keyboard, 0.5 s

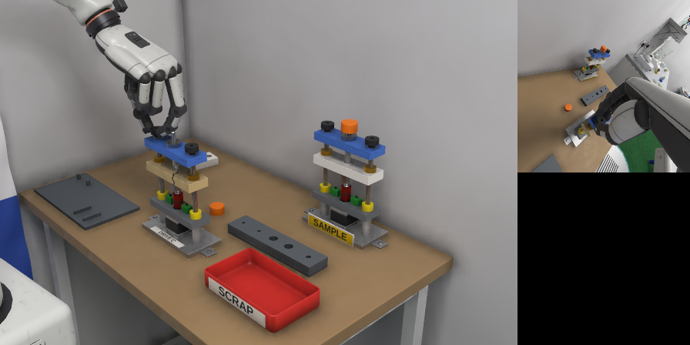R -200 431 1143, -1 100 -1, 92 0 -38, 14, tips 21 49 176, 34 83 178, 9 85 177, -14 60 80, -31 60 72. Base. Camera 651, 0 42 91, 100 1 0

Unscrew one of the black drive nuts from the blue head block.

> s3 q51 j1 x14 thumb 0 -6 2 index 1 4 1 middle 1 3 2 ring -1 1 -1
